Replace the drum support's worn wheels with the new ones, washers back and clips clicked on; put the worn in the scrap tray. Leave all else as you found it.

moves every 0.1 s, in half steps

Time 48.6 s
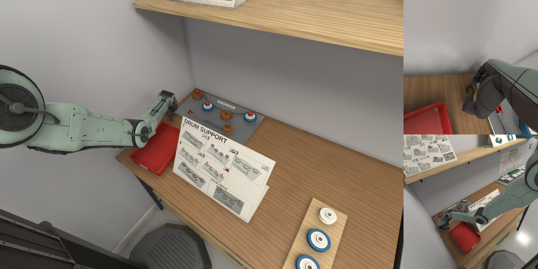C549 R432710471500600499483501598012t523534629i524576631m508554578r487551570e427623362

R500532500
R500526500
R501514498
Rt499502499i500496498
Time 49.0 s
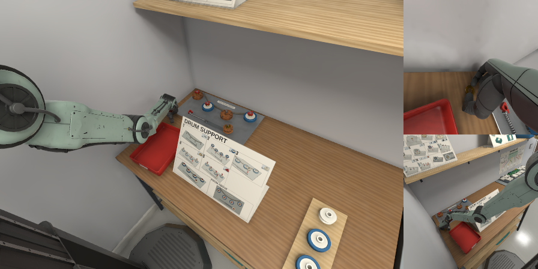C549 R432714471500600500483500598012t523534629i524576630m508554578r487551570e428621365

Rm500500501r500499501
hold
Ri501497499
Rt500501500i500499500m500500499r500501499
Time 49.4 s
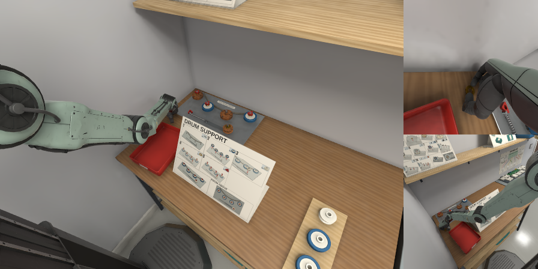C549 R432714471500600500483500599012t522534629i523576630m508554579r487550570e428621365

Rt500499500i500501500m500500499
hold
Rt500498500i500502500
hold
Rt500496501i499504501
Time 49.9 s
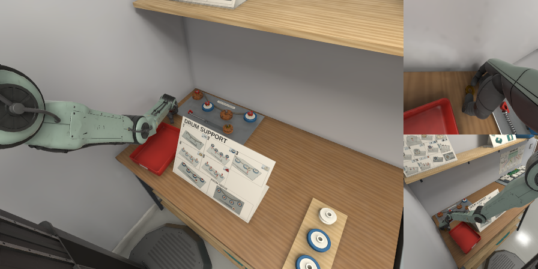C549 R432714471500600500483500599014t522532629i524577630m508554578r487551569e428621365

Rt500493502i498508501m500499503r500499503
Rt500493501i498509500m500499506r500499506
Rt500495500i499507500m500500507r500498508
R500500500t500497499i499504500m500500507
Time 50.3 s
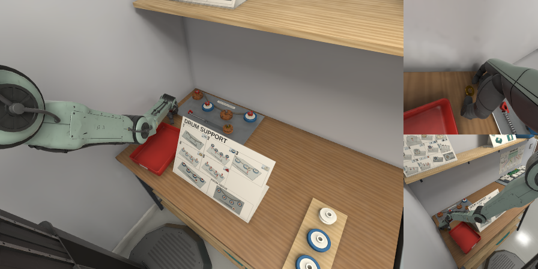C549 R432714471500600500483500599025t522526629i522586630m508553585r487549577e428621365

R500486500t500501499i500501500m500500506r500499504
R502470501t500503499i500498500m500500503
R510458498500506500500t500506499i501494499m500500498r500500499
R521456489500516500500t500501500i500499500m500500501r500500501
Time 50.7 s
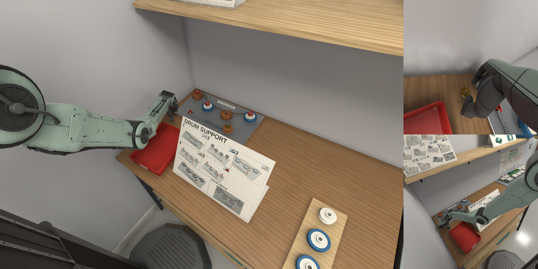C549 R433708471500600500485500599021t522528628i523585630m508553588r487549579e427624362

R533462484500524500500i500499500m500500501
R543470482500530500500t500502499i500497499m500500499r500500499
R546478481500534500500t500499500i500500501m500500501r500500501
R544484480498536499500t500500501i500501501m500500501r500500501
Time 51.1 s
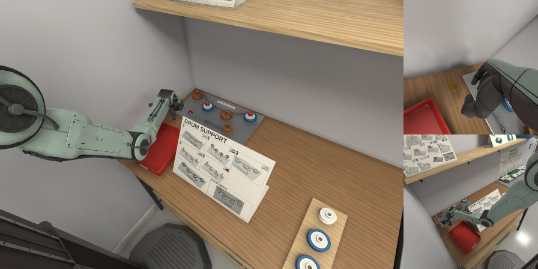C549 R443701466499600500510500599019t522529628i523583630m508552589r487548579e427629353

R544484480498534499500t500499501r500500501
R545486479500534500500
R547486480500534500500
R547488480498534499500
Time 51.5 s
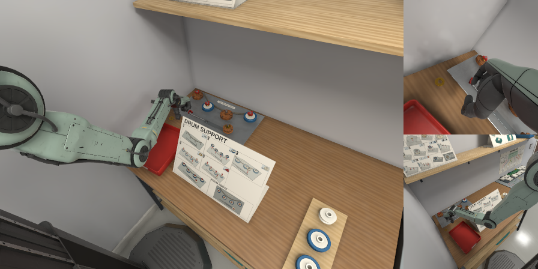C549 R452698462499600501533500594020t522529629i523584631m508553590r487549580e427631349

R546488481498534499500
R544488480498536499500
R545488479498536499500
R545488479498534499500
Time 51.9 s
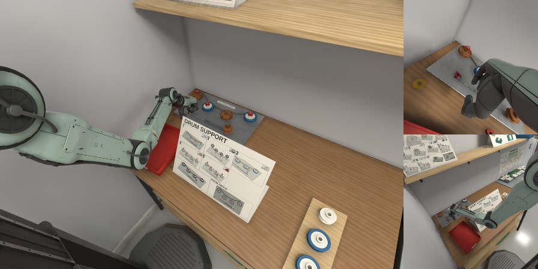C549 R462695458499600500557500582020t522529629i523584631m508553590r487549580e427632347

R545490479498534499500
R547490480498534499500
R547488480498534499500
R545488479498534499500
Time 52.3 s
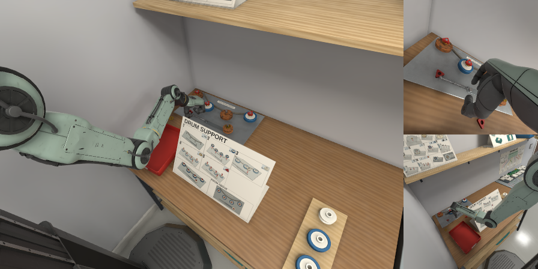C549 R473692452499600500579500562020t522529629i523584631m508553590r487549580e428631347

R545490479498534499500
R545490479498534499500
R547490480500534500500
R545492479500534500500
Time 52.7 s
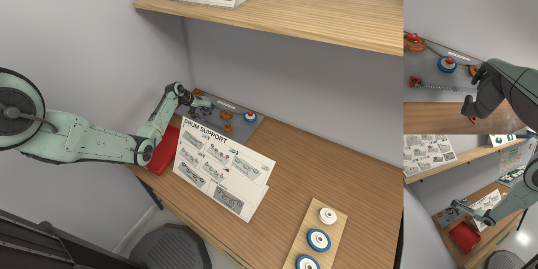C549 R484690448499600501592501539020t522529629i523584631m508553590r487549580e430630349

R545492479498534499500
R547492477498534499500
R547492477498536499500
R547494477498534499500
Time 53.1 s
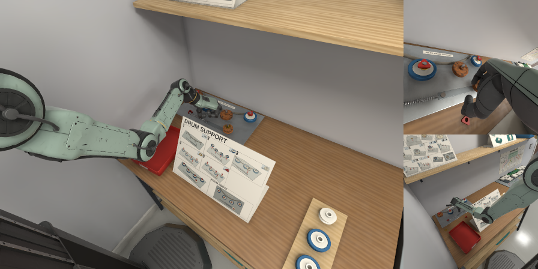C549 R493689443499600500599501516020t522529629i523584631m508553590r487549580e434628353

R548492478498534499500
R547496477498534499500
R547496477500534500500
R546498474500534500500
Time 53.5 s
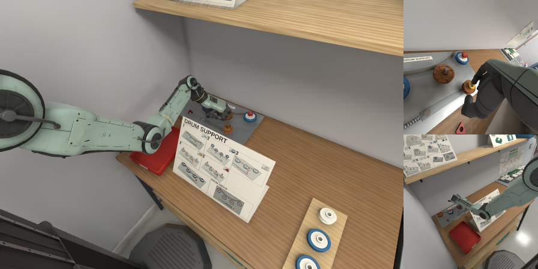C549 R505687437500600501599501486020t522529629i523584631m508553590r487549580e439624358

R546502474498534499500
R546508474497534500500
R540514479500528500500
R533522484500522500500
